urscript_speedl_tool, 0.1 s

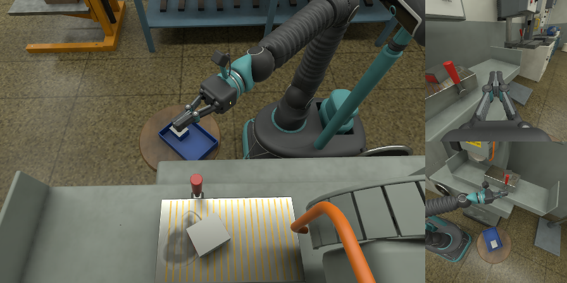R -76 428 276, -74 1 -67, -67 1 74, 0. Camera 1485, -2 88 48, 100 2 0

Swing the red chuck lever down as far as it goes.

speedl(in_tool([0.008, -0.070, 0.093, -0.42, -0.43, 0.14]), a=5)
rq_move(255)
